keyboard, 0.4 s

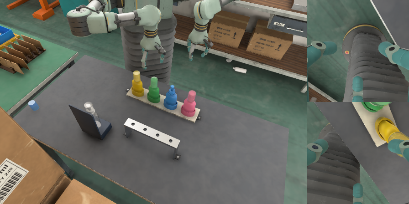R -6 656 788, -1 100 0, -100 -1 -4, 96, tips 0 -56 147, 49 28 146, -48 28 146. L 227 657 844, 0 100 0, -54 0 -84, 70, tips 0 43 147, 37 -21 147, -37 -22 147. Base. Camera 861, 1 79 62, 100 -1 0

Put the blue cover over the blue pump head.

R> a1 w1 L> a1 r1 w1
